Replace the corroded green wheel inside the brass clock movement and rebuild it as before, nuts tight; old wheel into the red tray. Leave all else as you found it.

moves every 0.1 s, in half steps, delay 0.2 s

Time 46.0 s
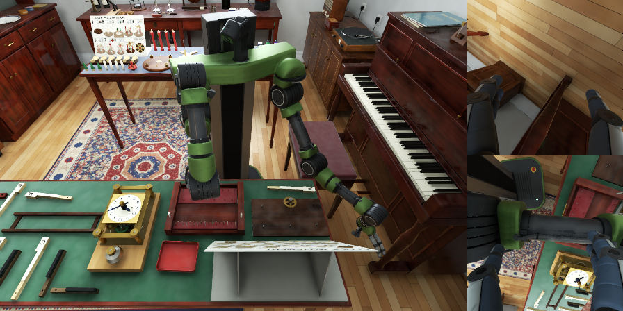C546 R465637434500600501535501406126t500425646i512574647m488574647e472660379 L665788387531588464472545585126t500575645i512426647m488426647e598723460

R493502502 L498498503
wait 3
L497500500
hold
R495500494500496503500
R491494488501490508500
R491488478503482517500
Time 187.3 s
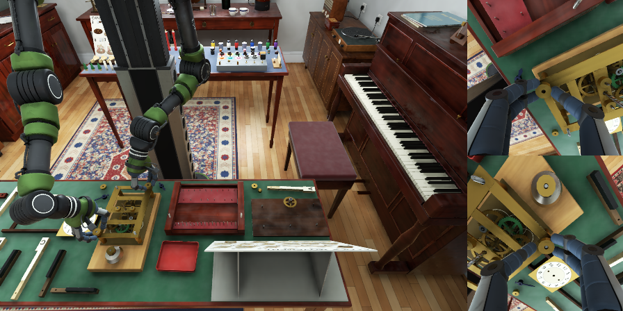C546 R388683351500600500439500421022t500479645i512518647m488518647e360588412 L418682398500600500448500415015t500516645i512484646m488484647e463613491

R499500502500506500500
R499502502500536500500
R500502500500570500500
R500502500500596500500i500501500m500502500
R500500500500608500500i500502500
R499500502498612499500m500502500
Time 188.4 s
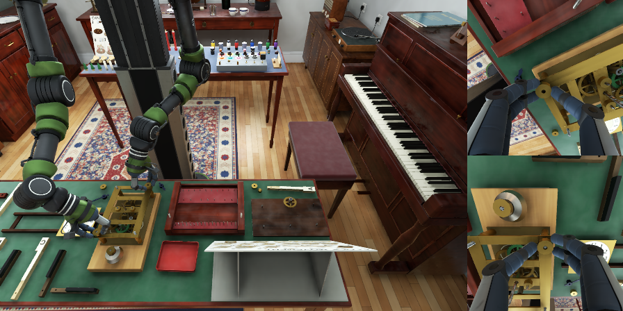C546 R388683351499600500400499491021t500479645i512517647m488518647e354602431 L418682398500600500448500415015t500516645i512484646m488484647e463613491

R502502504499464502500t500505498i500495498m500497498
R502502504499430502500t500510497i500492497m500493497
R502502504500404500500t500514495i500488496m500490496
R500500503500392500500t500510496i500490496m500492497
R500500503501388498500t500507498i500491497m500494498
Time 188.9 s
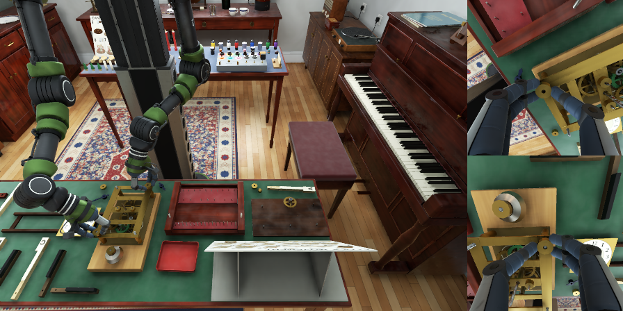C546 R388683351500600500401500488016t500481645i512515647m488515646e355602430 L418682398500600500448500415015t500516645i512484646m488484647e463613491

R500500503501392498500
R500500503501422498500t500509497i500491496m500493497
R500500503503464500500t500507497i500493497m500494498
R502500501502528501500t500503499i500498499m500498499
R502500501500584500500t500499500i500501500m500501500
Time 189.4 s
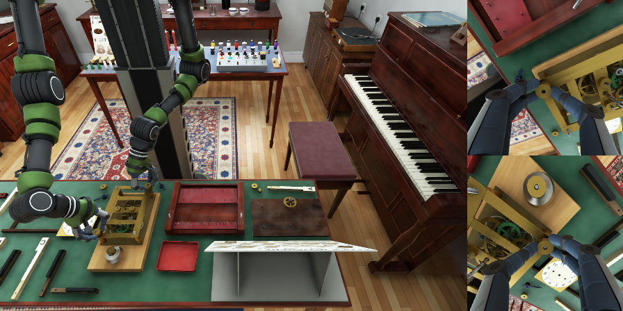C546 R388683351500600499433500426015t500482645i512514646m488514646e359590414 L418682398500600500448500415015t500516645i512484646m488484647e463613491

R502500501500622500500t500498500i500502500m500502500
R500500503498640499500t500497500i500503500m500502500
R499500502498646499500
R500500503500648497500m500501500
R502500501500648497500t500501500
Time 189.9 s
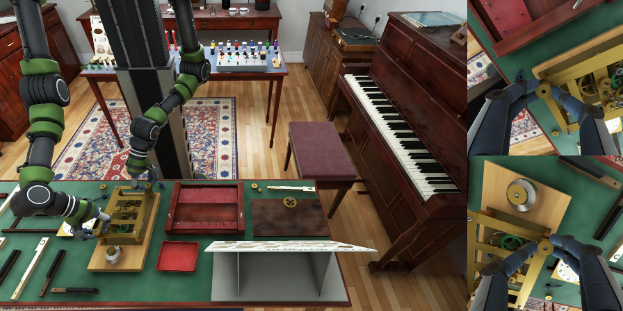C546 R388683351499600500410499457019t500480645i512515646m488516646e356598424 L418682398500600500448500415015t500516645i512484646m488484647e463613491

R502500501498646499500t500502500i500503500m500502500
R500500500497638498500t500501500i500504500m500503500
R503500500497630498500i500503500m500502500
R503500500497604498500t500498500i500496500m500496500
R504498498497566498500t500498500i500496500m500496500
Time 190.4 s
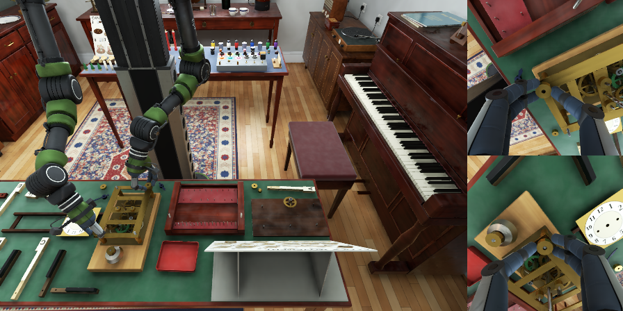C546 R387683351499600501421498561023t500479645i512519646m488519646e354608442 L418682398500600500448500415015t500516645i512484646m488484647e463613491

R503500500t500498501i500495500
R500500500497510500500i500495500m500499500
R500502503499482502500t500502500i500498499m500498499
R500502503500444500500t500507498i500495498m500494498
R502502501500410500500t500512495i500491496m500490496
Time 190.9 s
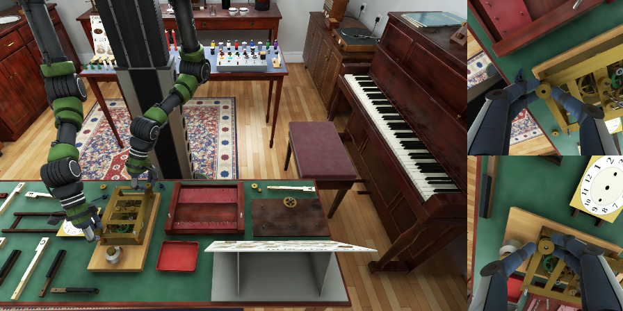C546 R388683350500600500457500590023t500477645i512517647m488517647e355609447 L418682398500600500448500415015t500516645i512484646m488484647e463613491

R502500501500384500500t500512496i500491497m500491497
R503498500498368499500t500508497i500494498m500494498
R502498501500358497500t500505499i500496499m500496499
R502498501500352497500
R502498501500352497500t500507498i500495498m500495498
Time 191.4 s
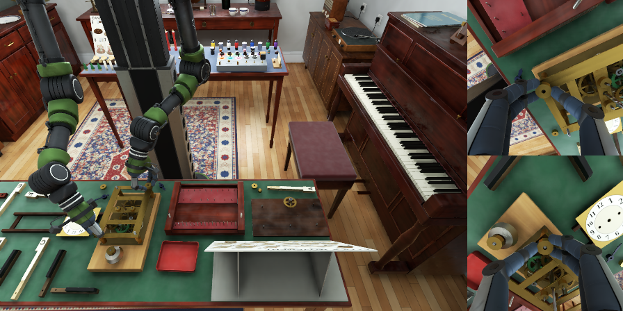C546 R388683351498600501415498553015t500481644i512514646m488514645e354607442 L418682398500600500448500415015t500516645i512484646m488484647e463613491

R502498501500352497500t500509497i500493498m500493498
R500498503501352498500i500492498m500492498
R502498504501360498500t500511496i500491497m500491497
R502498504501398498500i500492497
hold
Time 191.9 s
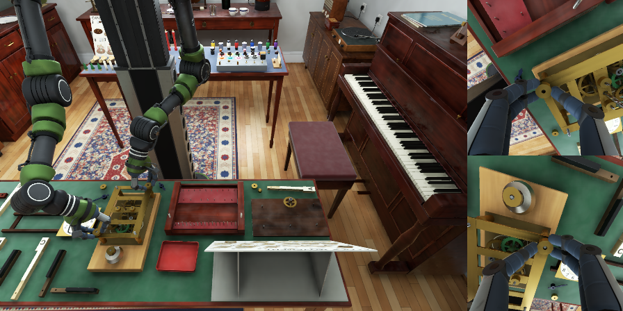C546 R388683351499600499410499456015t500481644i512513646m488514646e356597423 L418682398500600500448500415015t500516645i512484646m488484647e463613491

R500496503503476500500
R500494503
R500494503
R500498503500498500500
hold
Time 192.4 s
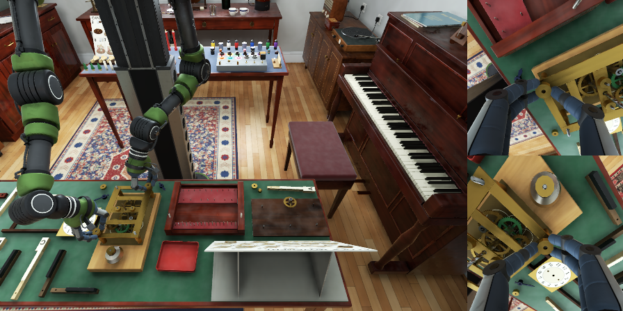C546 R388682351500600500439500421014t500482644i512513646m488514646e360588413 L418682398500600500448500415015t500516645i512484646m488484647e463613491

hold
hold
R500492503 L499492502
R500484503 L499484502
R500476503 L499478502
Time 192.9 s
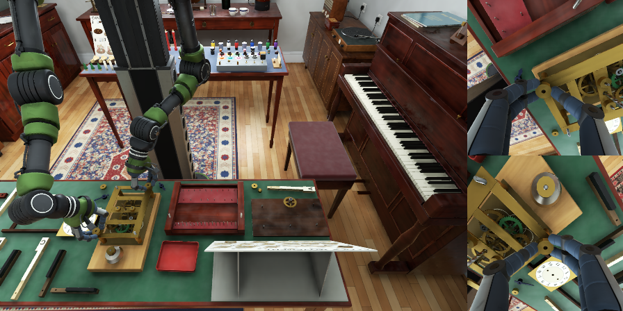C546 R388682351500600500439500420014t500482644i512514646m488514646e360588413 L418682398500600500448500415015t500516645i512484646m488484647e463613491

R498476506 L502476501
R485480521 L514476498498506499500
R469486542500502500500 L529478491497514500500
R450490568 L553484482500526500500
R434496590497502500500 L576492474501538498500
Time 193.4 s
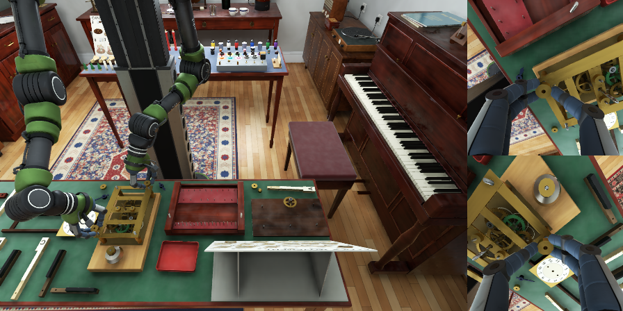C546 R387678352500600500439500420014t500482644i512514646m488514646e359592417 L419678398500600500447500415015t500516645i512484646m488484647e463613491

R423498605491502498500 L592498466501546498500
R418500611482502497500 L599500463500552500500
R419500614478504496500 L603500461499552502500
R419502614480504497500 L603500461497554500500
R420506612484502498500 L604500460498554499500
